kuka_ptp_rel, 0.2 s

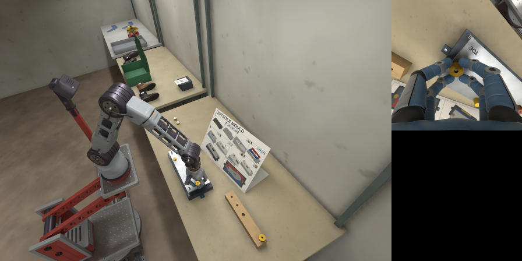R joints 39 29 113 1 37 -169, 688 -314 84, 1 0 -100, -64 77 -1, 11, tips 18 -15 144, 18 12 144, -18 11 144, -18 -12 144. Torso joints 378. Base. Camera 539 -878 1035, 22 68 -69, 91 -41 -11

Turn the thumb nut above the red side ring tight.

PTP_REL {A1 -0.03, A2 0.14, A3 0.01, A4 0.00, A5 -0.15, A6 0.03}
GRIP(11.1)
SET_thumb({thumb_x 0.0, thumb_y -1.4, thumb_z 1.1})
SET_index({index_x 0.0, index_y 3.4, index_z 2.1})
SET_middle({middle_x 0.0, middle_y 3.0, middle_z 1.7})
SET_ring({ring_x 0.0, ring_y -2.6, ring_z 2.1})
